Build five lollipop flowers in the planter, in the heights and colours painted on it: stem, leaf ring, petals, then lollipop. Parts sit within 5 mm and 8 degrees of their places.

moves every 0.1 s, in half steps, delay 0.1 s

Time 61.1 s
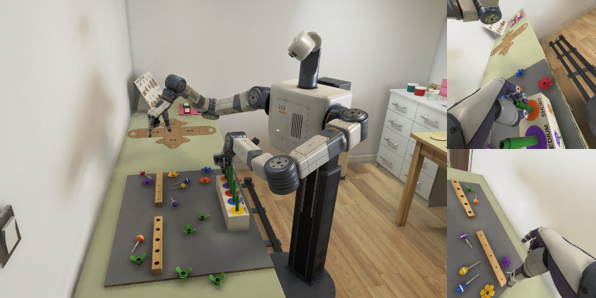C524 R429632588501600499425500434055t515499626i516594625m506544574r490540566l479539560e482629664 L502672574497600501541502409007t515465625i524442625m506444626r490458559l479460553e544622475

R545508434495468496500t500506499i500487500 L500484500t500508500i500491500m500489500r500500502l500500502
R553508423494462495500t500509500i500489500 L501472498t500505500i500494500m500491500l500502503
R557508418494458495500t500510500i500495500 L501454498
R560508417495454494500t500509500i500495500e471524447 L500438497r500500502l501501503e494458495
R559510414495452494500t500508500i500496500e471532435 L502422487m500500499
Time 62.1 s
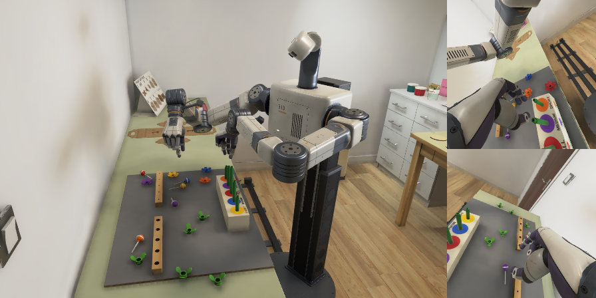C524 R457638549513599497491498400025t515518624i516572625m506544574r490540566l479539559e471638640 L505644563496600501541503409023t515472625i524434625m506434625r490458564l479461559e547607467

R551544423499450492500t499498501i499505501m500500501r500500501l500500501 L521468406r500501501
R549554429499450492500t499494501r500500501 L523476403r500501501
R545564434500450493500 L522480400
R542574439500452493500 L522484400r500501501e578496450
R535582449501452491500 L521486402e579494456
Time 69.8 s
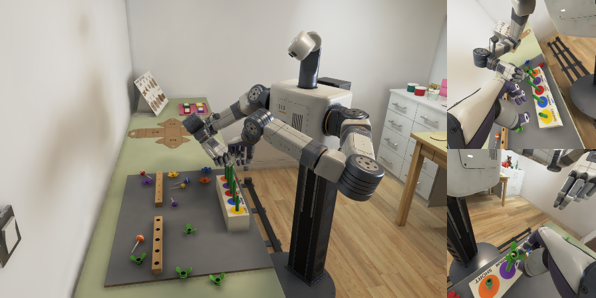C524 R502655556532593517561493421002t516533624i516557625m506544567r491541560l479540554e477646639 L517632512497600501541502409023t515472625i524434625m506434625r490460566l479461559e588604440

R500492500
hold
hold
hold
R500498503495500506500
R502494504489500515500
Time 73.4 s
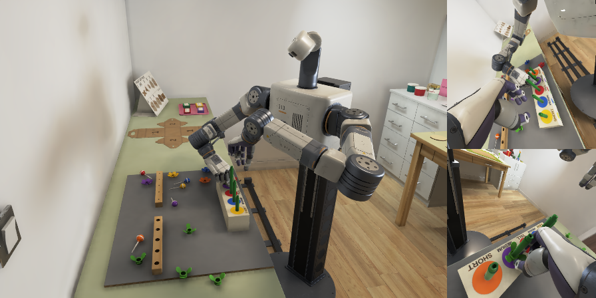C524 R502678557521598507562493422002t516533624i516557625m506544567r491541560l479540554e486650648 L517632512497600501541502409023t515472625i524434625m506434625r490460566l479461559e588604440

hold
hold
R500498500t500502500i500498500 L507500490
Rt499500500i500499500 L517500480
R498496499t500498500i500502500 L531500463
R500494500t500496500i499504500 L542500449
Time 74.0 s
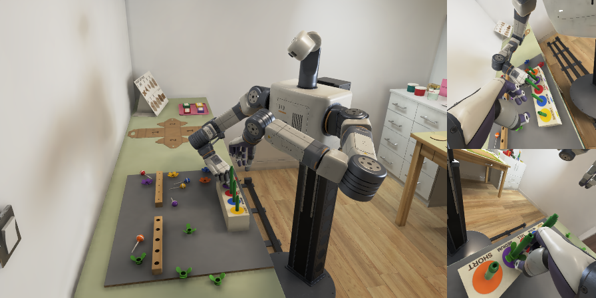C524 R502678557521598507562493422003t515533624i516557626m506544567r491541560l479540554e486650649 L518632510497600501541502409023t515472625i524434625m506434625r490460566l479461559e590605440

R500488500t500489500i499514500m500500502r500500502l500500501 L552500434
R498484499t500487500i499517499m500499503r500499503l500500502 L559500424498500499500e594496489
R497478498t500491500i500513499m500499504l500500503 L563502420e601492494
R497474498i500506500m500499503r500499503 L563502420
R493476500m500501503 L563502422500502497500
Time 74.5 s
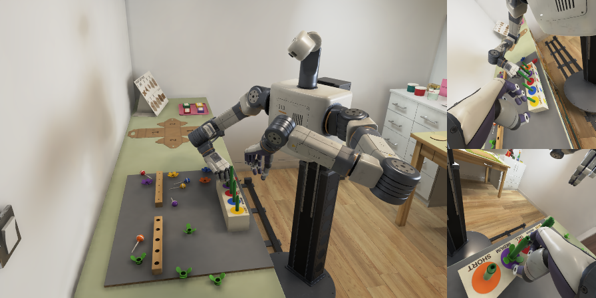C524 R502674556521598507562493422023t515520624i515573625m506543570r491540563l479540556e484649648 L532632493497600501542502409023t515472625i524434625m506434625r490460566l479461559e612605437

R484482498r500500502l500500502 L563500422
R460486491m500501502 L562502421500500497500
R435488480501498498500m500500501r499500501l500499501 L560500420
R419494462504496498500i500499500l500499501 L555502431
R415500444504494498500 L545500441
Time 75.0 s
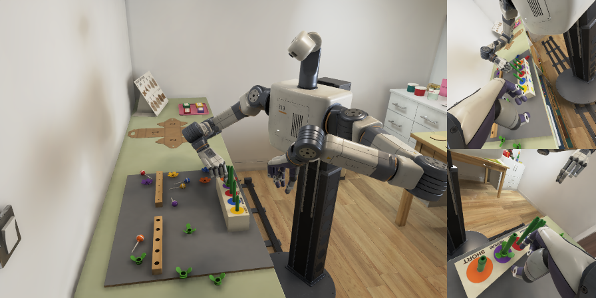C524 R494669555521598507562492422025t515519624i515575626m506544574r490540565l479540559e481648644 L548632473498600501541501409023t515472625i524434625m506434625r490460566l479461559e634604440

R422508424504496498500 L532502459
R434514413504496498500 L519502474
R449518407503496500500 L508500489
R460522402503496500500
R468526398503496500500
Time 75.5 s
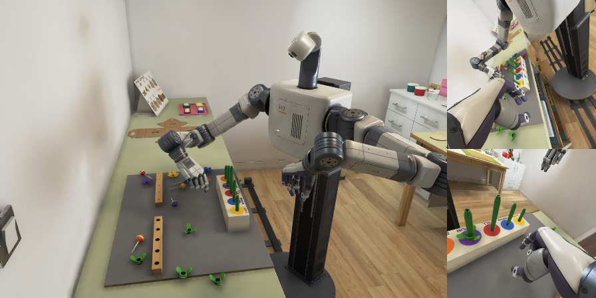C524 R476672535523597512565493425025t515519624i515574626m506544574r490540566l478539559e473650619 L556632464498600501541501409023t515472625i524434625m506434625r490460566l479461559e642603443

R473528397503496500500
R476532399503496500500
R479536403502496501500
R480542419502496501500
R484542437
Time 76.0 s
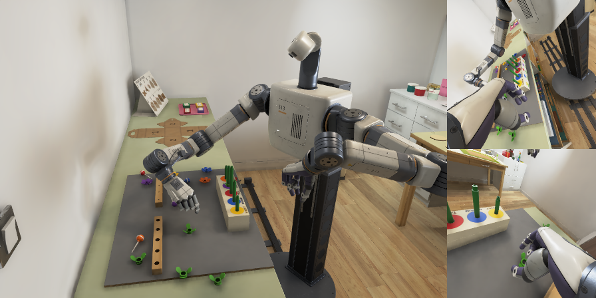C524 R469679510524596516568495427025t515519624i515574626m506544574r490540566l478539559e473646589 L556632463498600500541501409023t515472625i524434625m506434625r490460566l479461559e642603443

R488536462500498500500
R493528483
R496520495
R498516499
R500512500
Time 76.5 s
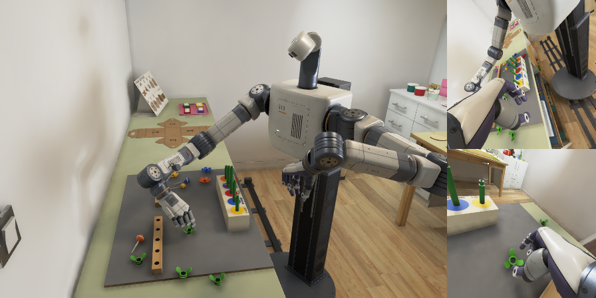C524 R466687500524596517570495429025t515519624i515574626m506544574r490540566l478539559e475642576 L556632463498600500541501409023t515472625i524434625m506434625r490460566l479461559e642603443

R500508500
hold
hold
hold
R503512500t500505500i500495500
R503526500
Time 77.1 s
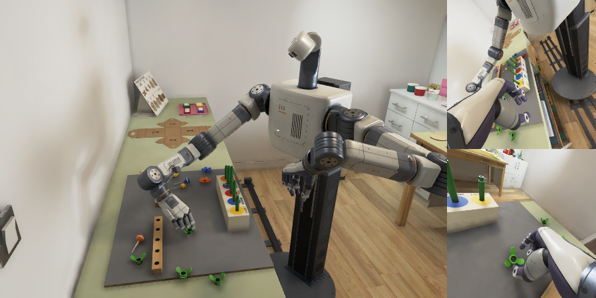C524 R466689500524596517570495428025t515519624i515574626m506544574r490540566l478539559e476643576 L556632464498600500541501409023t515472625i524434625m506434625r490460566l479461559e642603443

R502530501i500494500
R500526500499500502500t500504500i500494500
R498516499i500494500
R500508500t500504500i500494500
R500502500t499504500i500494500
